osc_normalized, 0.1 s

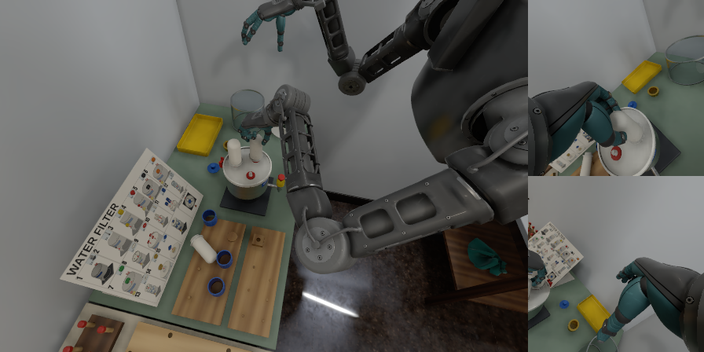R 509 -244 1254, 24 9 -97, 91 33 25, 96, tips 15 -12 123, 21 106 124, 4 106 125, -13 107 122. L 482 -17 1057, -1 1 -100, -97 23 1, 38, tips 16 -21 124, 24 -75 125, 6 -74 125, -10 -40 64. Base. Camera 374 519 1638, 8 -56 -82, -98 -19 3

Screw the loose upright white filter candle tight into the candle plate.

[0.000, 0.000, 0.000, 0.000, 0.000, 0.000, -1.00, 0.000, 0.000, 0.000, 0.000, 0.000, 0.000, 0.000, 0.000, 0.000, 0.000, 0.000, 0.000, 0.000, 0.002, -0.001, -0.011, 0.007, -0.330, 0.52, 0.001, -0.009, -0.001, 0.003, 0.012, -0.002, -0.002, 0.010, -0.008, 0.000, 0.000, -0.008, 0.000, 0.000, 0.000]
